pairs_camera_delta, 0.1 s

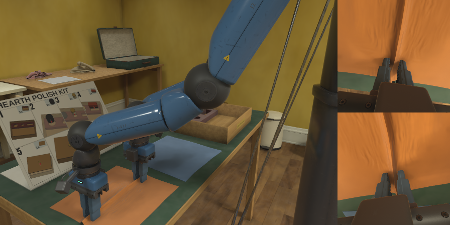R -95 214 879, 0 95 30, -85 -16 51, 17. L -207 270 708, 0 96 30, 85 16 -50, 17. Base. Camera 1245, -1 -95 -31

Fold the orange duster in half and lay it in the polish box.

R: position x=+2 y=+3 z=+6 grip=-8 | L: position x=+2 y=+4 z=+5 rotation rx=+0.6 ry=+0.1 rz=-0.3 grip=-9 | base forward=+0 left=+0 turn_left=+0.0
